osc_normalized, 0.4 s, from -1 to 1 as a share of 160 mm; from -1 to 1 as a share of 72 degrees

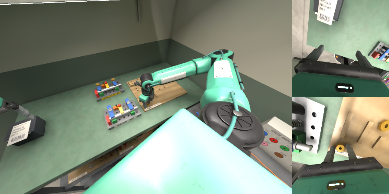R 432 -326 889, 0 -1 -100, 32 -95 1, 40. L 567 238 1093, 0 0 -100, 0 -100 0, 110. Base. Head -40 48. Camera 115 -51 1440, 51 -43 -75, -64 -77 0

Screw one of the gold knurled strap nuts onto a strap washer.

[0.000, -0.001, -0.010, 0.000, 0.000, 0.000, 0.28, 0.000, 0.000, 0.000, 0.000, 0.000, 0.000, -1.00, 0.000, 0.000, 0.000, 0.000, 0.000]
